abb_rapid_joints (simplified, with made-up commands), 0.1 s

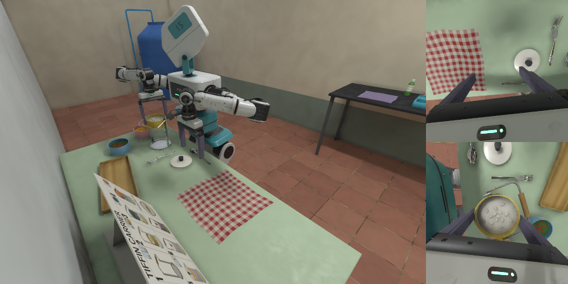R joints 106 28 -80 123 110 -91 17, 303 -47 179, 2 9 -100, 99 -17 0, 120. L joints 114 80 -96 126 104 -102 48, 330 340 153, 0 0 -100, 0 -100 0, 128. Torso joints 272. Base. Camera 791 1009 666, -57 -64 -51, -74 67 -2
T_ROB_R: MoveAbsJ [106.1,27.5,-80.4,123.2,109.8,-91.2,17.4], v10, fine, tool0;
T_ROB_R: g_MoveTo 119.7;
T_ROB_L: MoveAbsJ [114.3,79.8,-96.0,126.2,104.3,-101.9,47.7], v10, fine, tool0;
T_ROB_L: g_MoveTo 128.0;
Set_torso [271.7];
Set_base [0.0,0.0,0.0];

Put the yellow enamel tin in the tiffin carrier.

T_ROB_R: MoveAbsJ [103.1,28.0,-85.4,125.9,104.1,-87.0,18.3], v300, fine, tool0;
T_ROB_R: g_MoveTo 105.0;
T_ROB_L: MoveAbsJ [114.4,79.8,-96.0,126.2,104.3,-102.0,47.7], v10, fine, tool0;
Set_base [-0.1,0.1,0.0];
